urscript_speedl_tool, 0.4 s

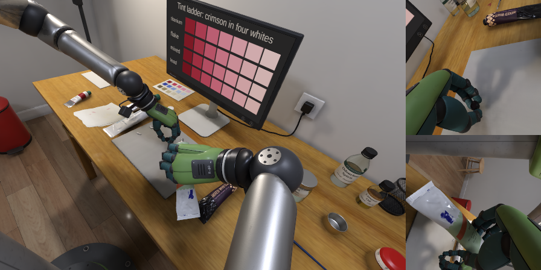R 4 353 277, -18 64 75, -96 4 -26, 30, tips 13 25 124, 21 71 125, 5 71 125, -12 69 122, -28 69 109. L -65 485 482, 4 100 -1, -100 4 6, 6, tips 14 -37 124, 24 -59 125, 6 -57 124, -10 -43 56, -22 -42 51. Camera 520, 9 68 73, 99 -13 0

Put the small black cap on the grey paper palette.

speedl(in_tool([0.000, 0.000, 0.000, 0.00, 0.00, 0.00]), a=5) # right
rq_move(213) # right
set_thumb([0.000, 0.000, 0.000]) # right
set_index([0.000, 0.000, 0.000]) # right
set_middle([0.000, 0.000, 0.000]) # right
set_ring([0.000, 0.000, 0.000]) # right
set_little([0.000, 0.000, 0.000]) # right
speedl(in_tool([-0.003, 0.004, 0.043, 0.00, 0.00, 0.00]), a=5) # left
rq_move(255) # left
set_thumb([0.000, 0.000, 0.000]) # left
set_index([0.000, 0.000, 0.000]) # left
set_middle([0.000, 0.000, 0.000]) # left
set_ring([0.000, 0.000, 0.000]) # left
set_little([0.000, 0.000, 0.000]) # left
